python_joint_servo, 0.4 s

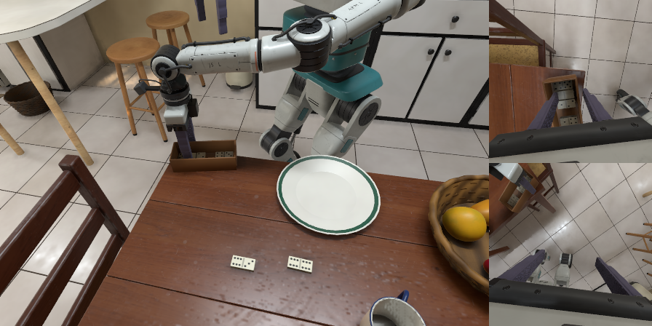R joints 110 41 -85 114 111 -100 76, 375 -148 266, 0 0 -100, 0 -100 0, 128. L joints 79 6 -85 44 79 -85 6, 602 86 36, 0 0 -100, -53 -85 0, 61. Torso joints 318. Camera 760 665 567, -35 -60 -72, -84 54 -4
right.servo_j([1.914, 0.710, -1.488, 1.987, 1.936, -1.740, 1.319])
right.gripper.move(0.128)
left.servo_j([1.377, 0.107, -1.478, 0.775, 1.383, -1.486, 0.113])
left.gripper.move(0.061)
torso.move(0.318)

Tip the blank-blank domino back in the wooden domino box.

right.servo_j([1.914, 0.710, -1.488, 1.985, 1.936, -1.740, 1.318])
left.servo_j([1.359, 0.100, -1.481, 0.758, 1.372, -1.466, 0.105])
